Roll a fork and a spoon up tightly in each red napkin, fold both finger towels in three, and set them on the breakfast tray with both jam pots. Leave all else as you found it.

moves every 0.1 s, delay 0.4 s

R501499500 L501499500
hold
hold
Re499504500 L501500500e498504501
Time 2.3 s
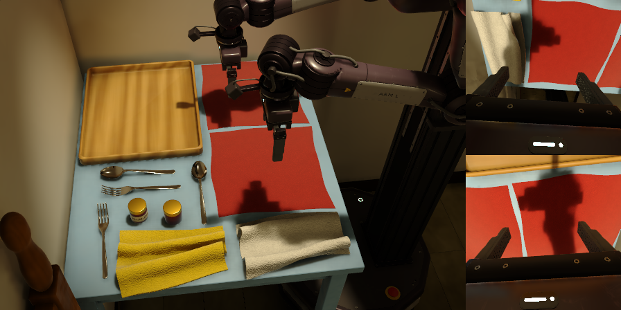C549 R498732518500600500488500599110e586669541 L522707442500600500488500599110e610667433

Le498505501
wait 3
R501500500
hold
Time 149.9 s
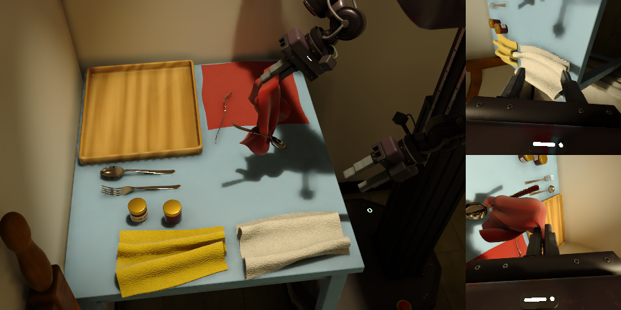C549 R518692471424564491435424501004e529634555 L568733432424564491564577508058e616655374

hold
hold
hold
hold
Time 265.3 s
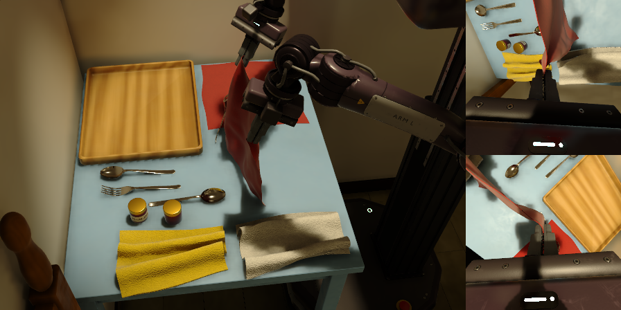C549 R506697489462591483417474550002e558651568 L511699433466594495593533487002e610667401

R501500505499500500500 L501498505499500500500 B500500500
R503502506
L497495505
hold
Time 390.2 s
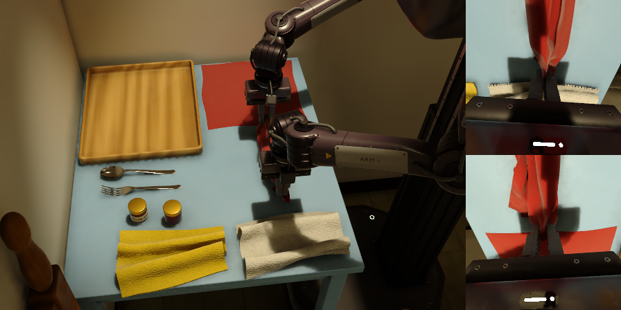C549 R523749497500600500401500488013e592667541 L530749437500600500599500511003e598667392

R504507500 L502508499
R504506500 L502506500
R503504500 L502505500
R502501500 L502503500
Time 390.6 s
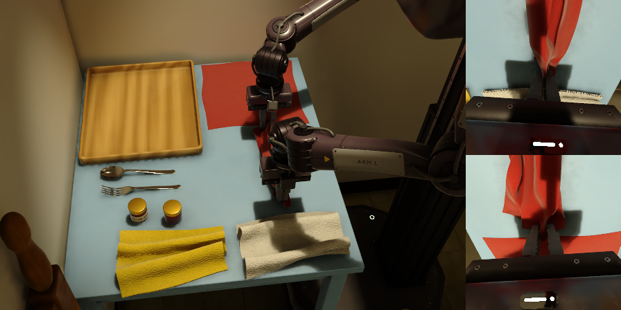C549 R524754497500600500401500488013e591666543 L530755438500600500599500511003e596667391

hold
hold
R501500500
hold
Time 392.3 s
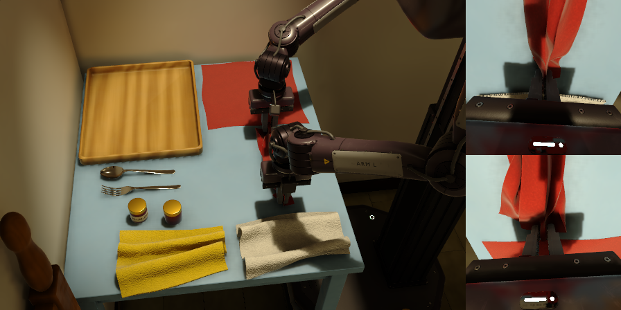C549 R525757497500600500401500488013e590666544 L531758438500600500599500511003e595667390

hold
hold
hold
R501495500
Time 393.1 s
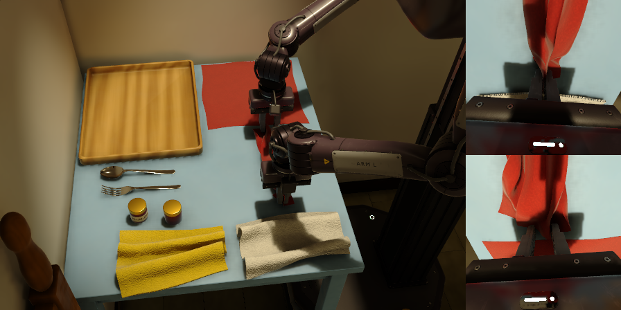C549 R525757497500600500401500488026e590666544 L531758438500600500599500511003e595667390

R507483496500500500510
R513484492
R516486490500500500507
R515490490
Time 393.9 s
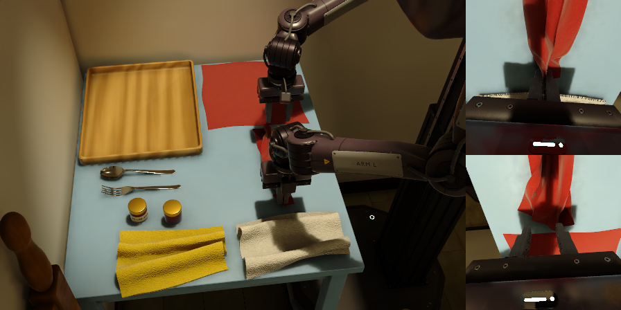C549 R530745494500600500401500488040e598666542 L531758438500600500599500511003e595667390

hold
hold
R500499502498500500504
R498499505495500499510
R497500509491500499500
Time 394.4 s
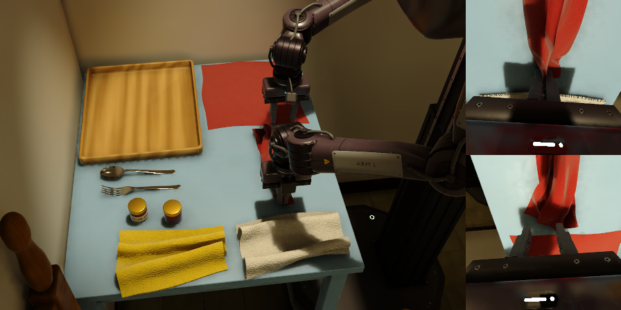C549 R533743492500600500401500488040e600665542 L531758438500600501599500511003e595667390

R496501512489500499517
R496500513488500499500e507503479
R496499512488500499503e502504478
R497500509491500499500
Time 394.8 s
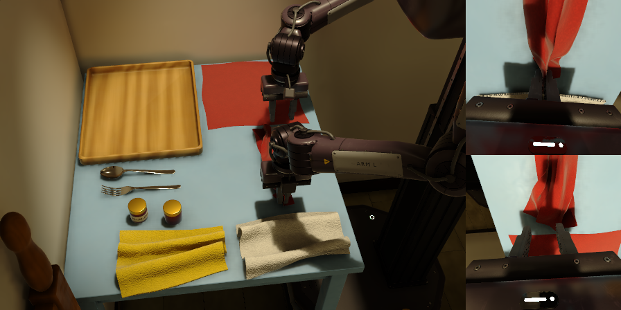C549 R533743493501600496401500488040e602665540 L531758438500600501599500511003e595667390

R497499507494500499500
R499499504497500499500
hold
R501500500
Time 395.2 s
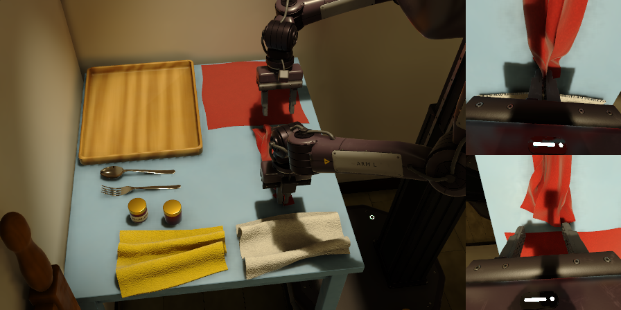C549 R531743498502598478401500488060e605666532 L531758438500600500599500511003e595667390

hold
R501500500499500500506
R500500503496500500500
R498501506493500499515
R497502509489500499500
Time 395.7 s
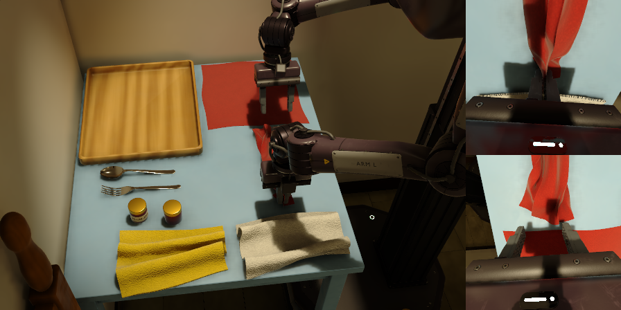C549 R530743500503596473401500488060e604667531 L531758438500600500599500511003e595667390

R497502511487500499519
R498501511488500499500e484500514
R499501508491500499500e486499516
R500500505495500499500
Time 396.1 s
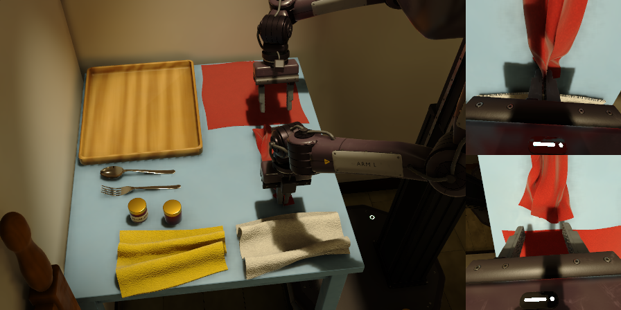C549 R529743502504594467401500488061e602668530 L531758438500600501599500511003e595667390

R500499501
hold
hold
hold
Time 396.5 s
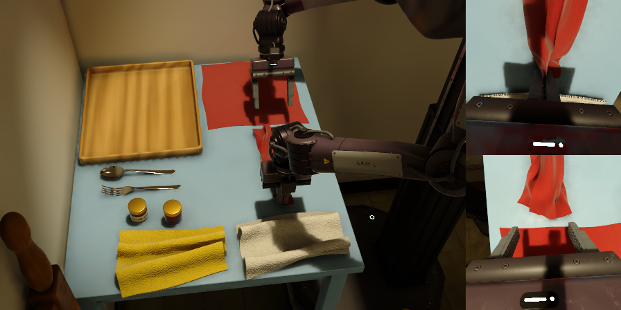C549 R528744506506587451401500488080e596668535 L531758438500600500599500511003e595667390

hold
R501500501497500500500e496499506
R501501503493500499500e492497513
R500502506490500499500e488495520
R500502507489500499500e485494524
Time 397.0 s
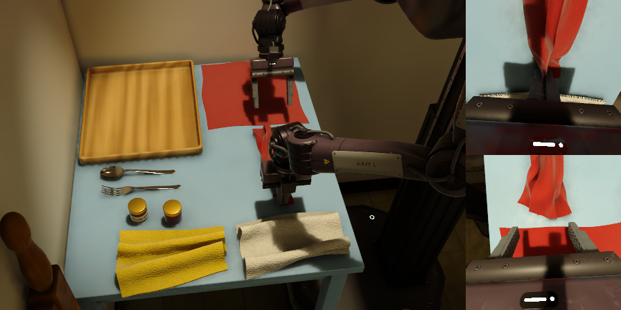C549 R528744506506587450401500488080e595668536 L531758438500600501599500511003e595667390

R500501506490500499500e486494521
R501500505492500499500e488495515
Re492497508
R501500500
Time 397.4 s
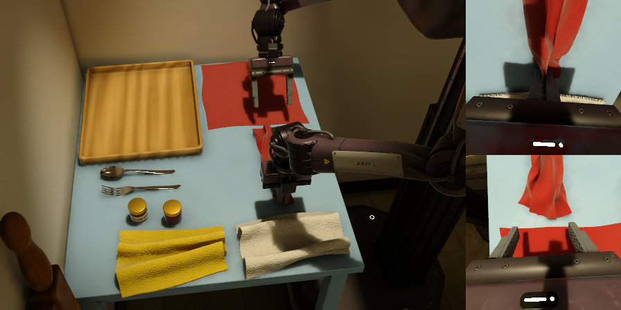C549 R528745508507582443401500488080e592666541 L531758438500600501599500511003e595667390

hold
hold
hold
hold
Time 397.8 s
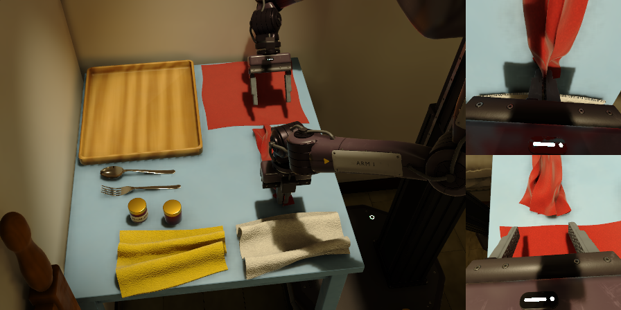C549 R527745510508575434401500488080e588664548 L531758438500600500599500511003e595667390

L501501499499500500523
hold
hold
hold
hold
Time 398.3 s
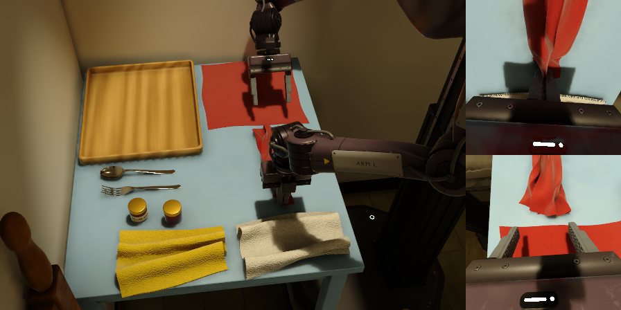C549 R527746510508575434401500488080e588664548 L531758438500600500599500511003e595667390

hold
L501499500
hold
hold
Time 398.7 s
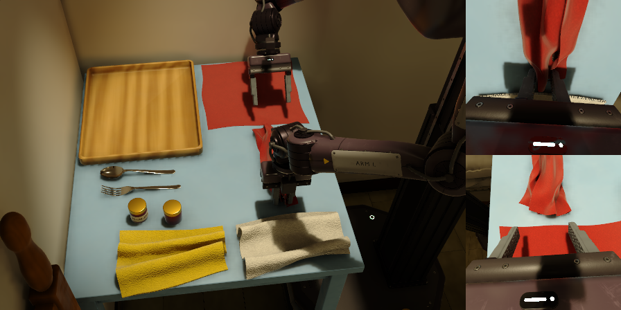C549 R527746510508575434401500488080e588664548 L531759437500600500599500511026e595667390

R501498497503500500496 L501496498
R502497494507500501500e510499503 L501493497
R504496491511500502496e515497506 L502489497
R506495489514500502500e516496507 L502487497
R507495486516500502500e513496507 L502486498
R507496485516500502500e509496507 L502486498
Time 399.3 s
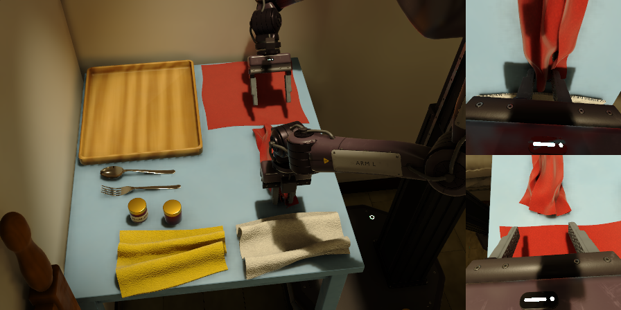C549 R527745510508576435401500488080e589664548 L531758437500600500599500511026e595667390

R508496484516500502500e507498502 L503485500
R509497483516500502500 L505486502500499500507
R511497482516500502496 L509486505
R513497481516500502500 L513486508500500500514
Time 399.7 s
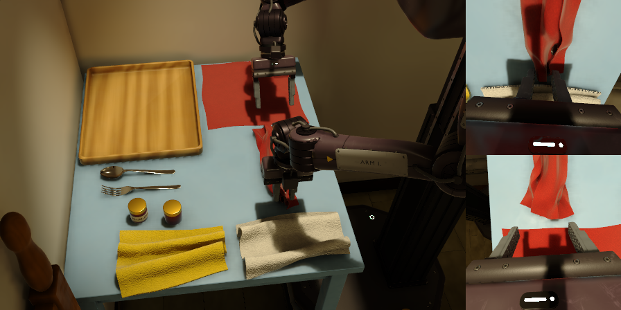C549 R529744505506587452401500488080e595663551 L531753436500600500599500511026e598667390

R514497481516500502496 L517486510
R514498482515500502500 L518487511500500500510
R513498485512500502496 L516490510
R510498488509500502500 L512493508
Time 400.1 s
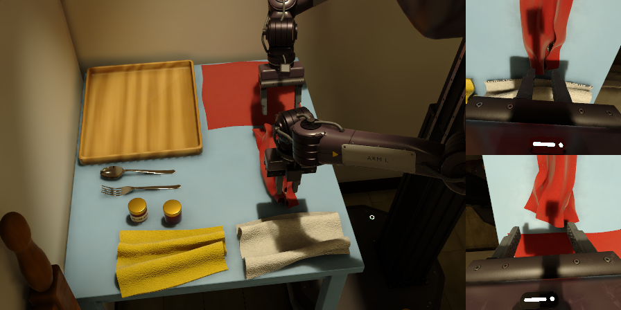C549 R533743498503597474401500488076e598663550 L533746438500600500599500512026e602667391

R505499494505500501496 L507496505
R502500498
R501500500500500500496
R501500500
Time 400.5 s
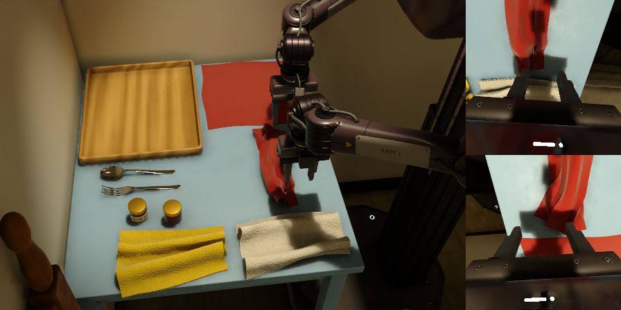C549 R538742491501600494401500488072e598664548 L539741442500600500599500512045e608667392

R501500500499500500496
R501500500499500500496
R501500500500500500500
R501499500500500500496
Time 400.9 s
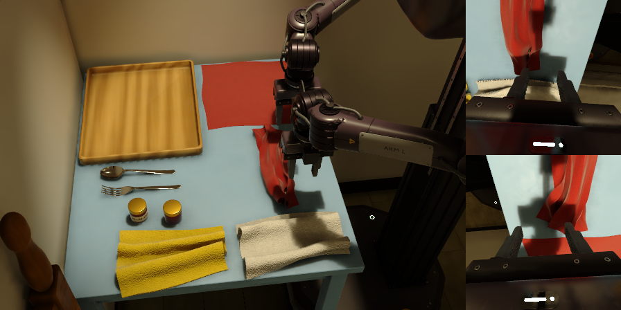C549 R540742489500600500401500488068e597664548 L542740443500600500599500512045e609667393

hold
hold
R501500500500500500496
hold
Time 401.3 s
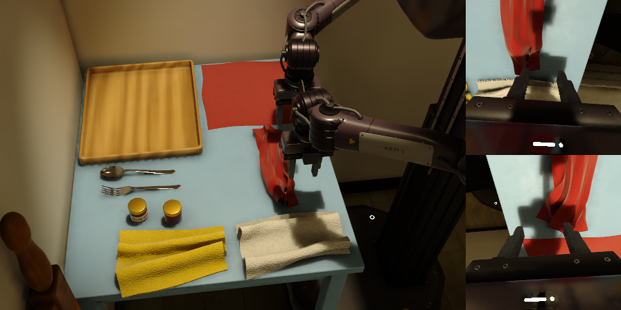C549 R540742489500600500401500489064e597664548 L542740443500600500599500512045e609667393

R501500500500500500496
hold
R501499499500500500496
hold
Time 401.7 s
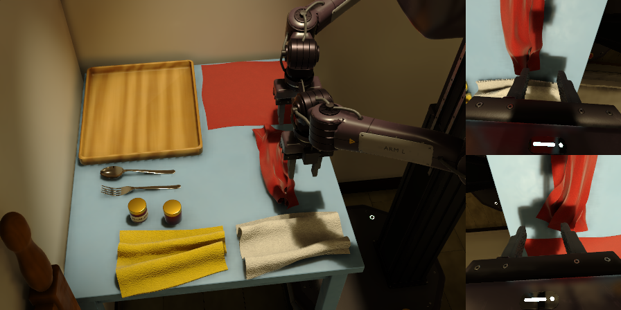C549 R540742489500600500401500489056e597664548 L542740443500600500599500512045e609667393

R501501500501500500495 L501501499500500500495
R498506500 L499506497
R495512500500500500497 L497513496
R492517500 L495519494
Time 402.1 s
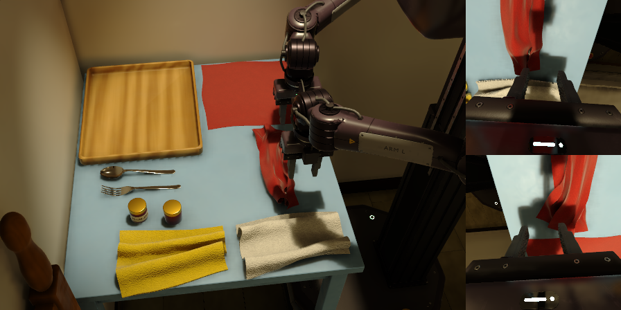C549 R540742489500600499401500488048e597664547 L542740443500600500599500512045e609667393

R492521500 L494522494
R495521500 L496522495501500500496
R498518500 L498520497
R500516500 L500517499500500500496
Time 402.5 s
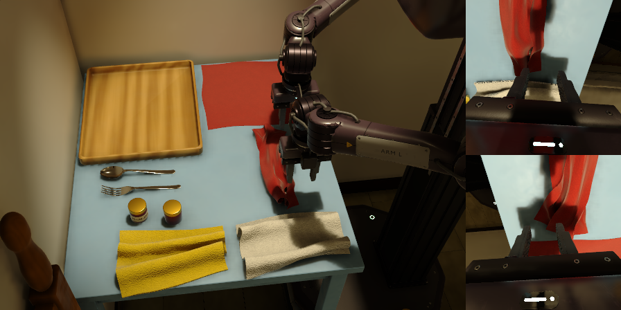C549 R539744489500600500401500488040e595664548 L541743442500600500599500512045e607667391

R501515501 L501515500
R501512501 L500513500
R501511501 L501512500
R502511501 L500508500
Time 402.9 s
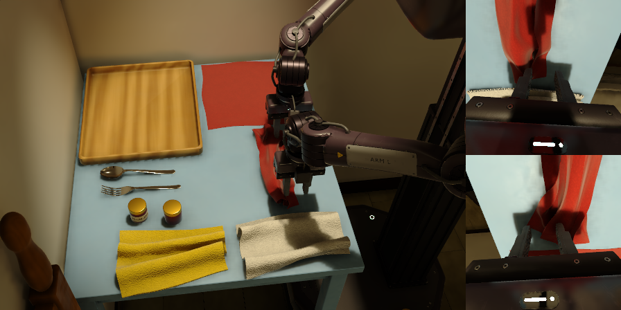C549 R536754489501600500401501489040e588664549 L538754440500600500599500512032e601667389

R503511502 L500505501
L500503500
hold
hold
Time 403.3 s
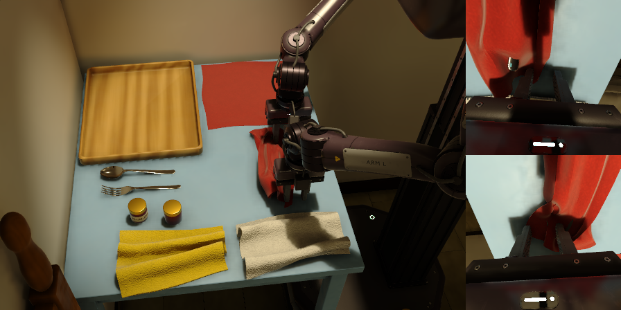C549 R535758488499600499401499489040e586664549 L539760440500600500599500512032e598666388

hold
R502510503
hold
hold
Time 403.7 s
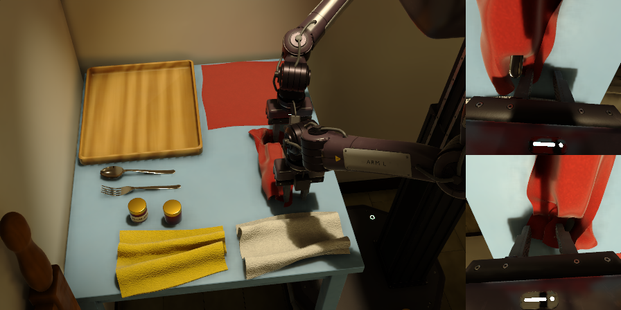C549 R536758488497600499401497489039e586663550 L538760441500600500599500512032e598666388

hold
L501503499500500500500
hold
R502503500 L501502500
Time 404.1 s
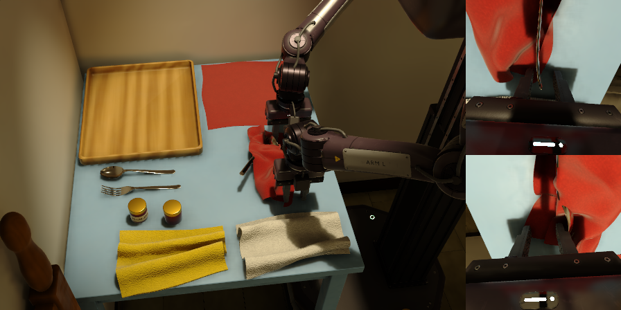C549 R535759488498600499401498489040e585664549 L538760440500600500599500512032e598667388

R502501500 L501501500
R502499500 L501499499
R502495500 L502496499
R502490500 L502492500
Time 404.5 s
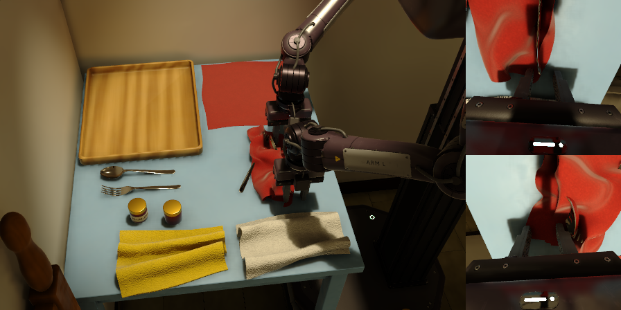C549 R536760489499600500401499488040e585664549 L538760440499600500599501512032e598667388

R501486500 L501488500
R502484500 L501484500
R502481500 L502480500
R500477499 L501475500
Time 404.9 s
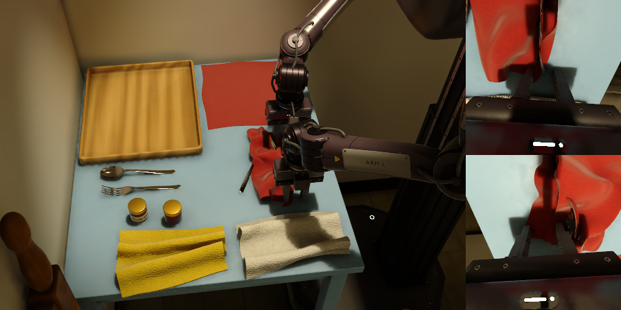C549 R536758489500600500401500488040e586664549 L538759440500600500599500512032e598667388

R501476500 L500475500
R501479500 L501478500
R501486500 L502485499
L501493500
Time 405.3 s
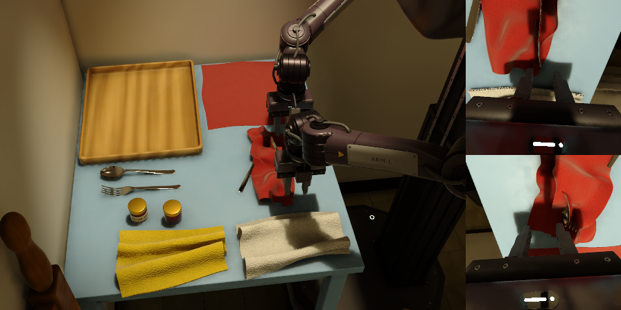C549 R536751489500600500401500489040e589664549 L538751440500600500599500512032e601667388

R501499500
hold
hold
hold
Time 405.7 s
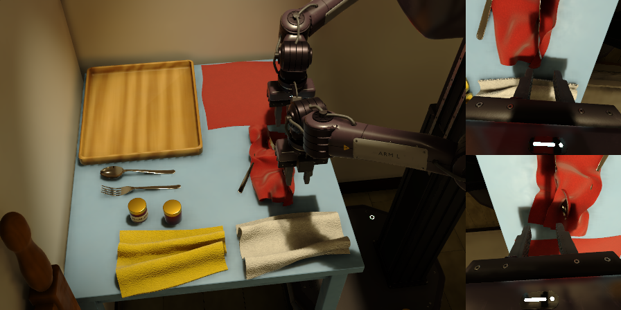C549 R536743489500600500401500489040e594665546 L539743440500600500599500512032e606667391

hold
hold
hold
hold
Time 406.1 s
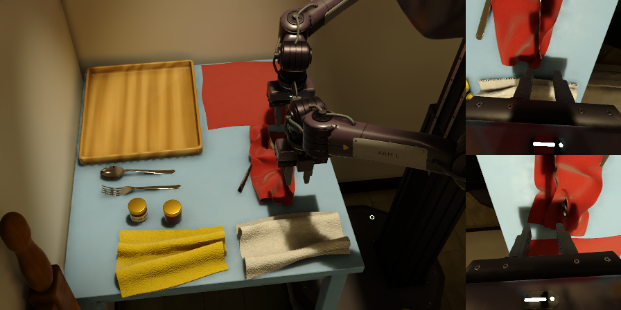C549 R536743489500600500401500489040e594665546 L538743440500600500599500512032e606667392

hold
hold
hold
hold
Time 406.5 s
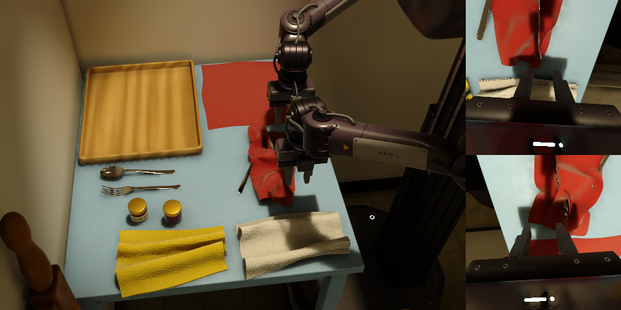C549 R536743489500600500401500489040e594665546 L538743440500600500599500512032e606667392

hold
hold
hold
hold
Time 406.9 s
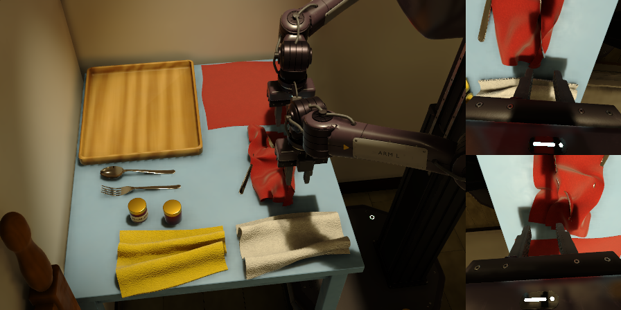C549 R536743489500600500401500489040e594665546 L538743440500600500599500512032e606667392

hold
hold
hold
hold
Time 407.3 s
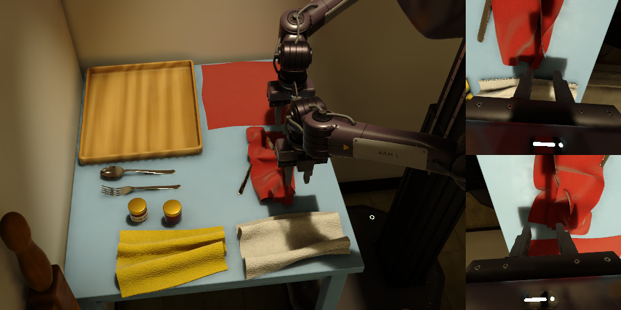C549 R536743489500600500401500489040e594665546 L538743440500600500599500512032e606667392

hold
hold
hold
hold
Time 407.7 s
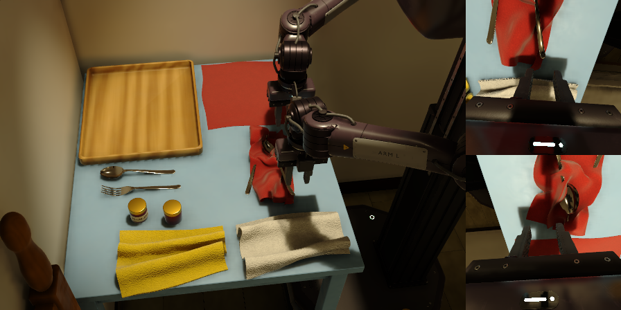C549 R536743489500600500401500489040e594665546 L538743440500600500599500512032e606667392

hold
R501498501 L498501508500497500500
R501497503 L496502518500494500495
R501496505 L494504527500491500500
R501496507 L492505531500490500500
R501496508 L492507529500490500500
R501495508 L494508525500491501497
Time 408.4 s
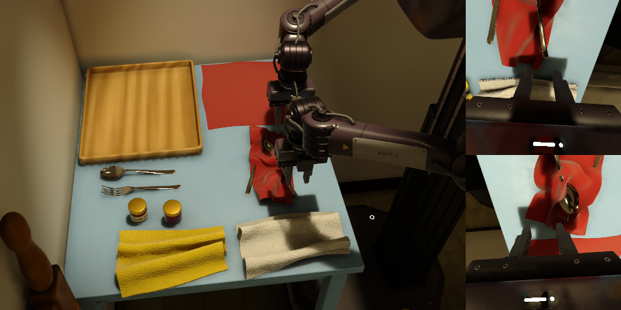C549 R536743489500600500401500488040e594665546 L538743441500600500599500512032e605668393

R501494506 L496509518500494501500
R501495506 L498509511
R502495507 L500511505501499500500
R501495507 L501512503
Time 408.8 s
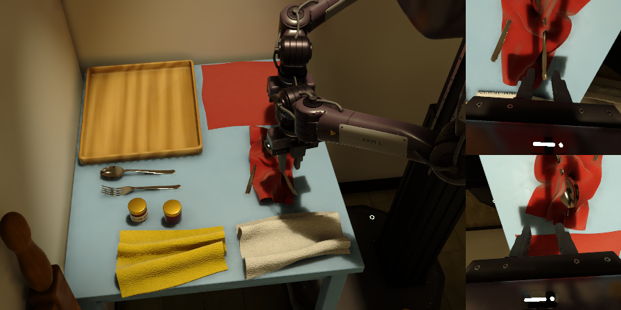C549 R536741492500600500401500489040e596664546 L534746454501600500596500528027e599669399

R501495506 L501513502
R501495506 L500513501
R501496505 L500511500
R501497504 L501508500
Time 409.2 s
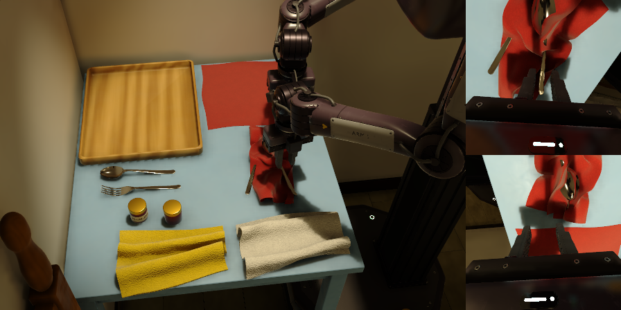C549 R536739495500600500401500488040e599664546 L533750460500600500594500533024e594669401

L501504500
hold
L501500499
hold
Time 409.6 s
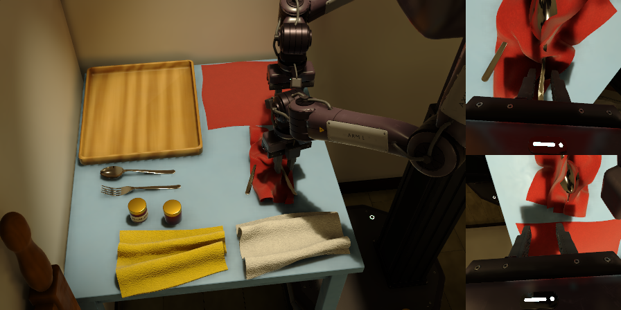C549 R536737498500600500401500489040e601664545 L533756460500600500594500533024e591668402

hold
hold
R501499499
hold
R501499499
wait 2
L501500500500500500497
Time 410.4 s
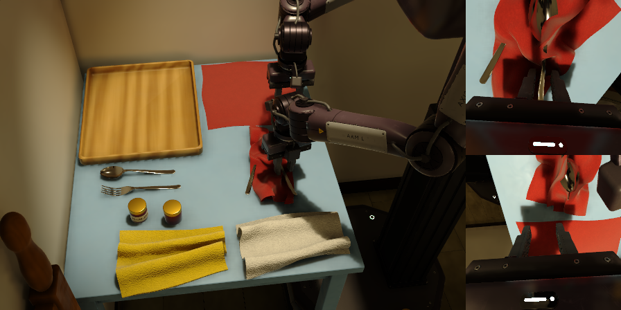C549 R536737498500600500401500488040e602664545 L533757460500600500594500533024e591668402

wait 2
L501499499500500500497
hold
L501500500500500500497
L501500500
L501499500500500501497
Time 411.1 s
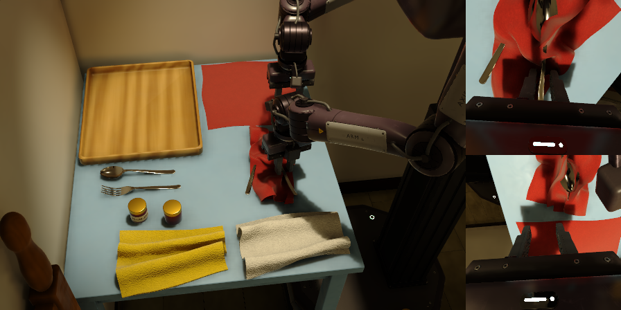C549 R536737498500600500401500489040e602664544 L533757460500600500594500533021e591668402

hold
L501500499500500500497
hold
L501499500500500500497
